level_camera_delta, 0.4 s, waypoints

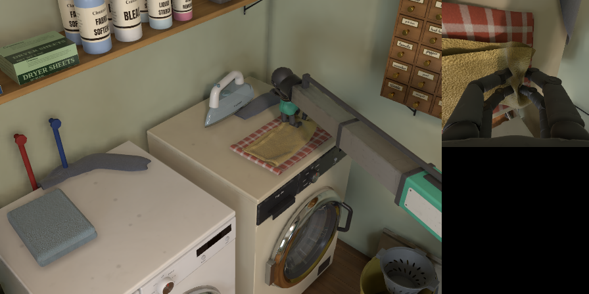R 269 1006 1500, 32 89 32, 63 -45 64, 4, tips 18 -9 144, 18 10 146, -18 11 146, -18 -9 144. Camera 1062, -1 60 80, 100 2 0

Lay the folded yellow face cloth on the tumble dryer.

R502503503498500501496t500506498i500487494m500486494r500511496
